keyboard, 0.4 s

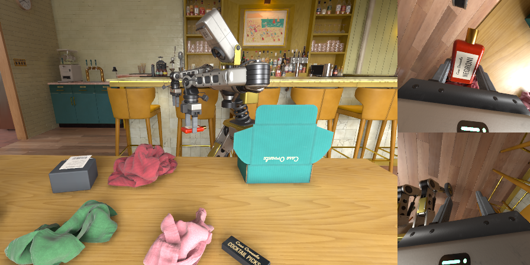R -172 255 1597, 0 100 0, -47 0 88, 56. L -35 258 935, -1 100 0, 46 0 -89, 58. Base. Camera 402, 0 28 96, 100 0 0

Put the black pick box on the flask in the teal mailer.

R> d1 w2 L> a1 w1 x4 B -20 -1 2.5
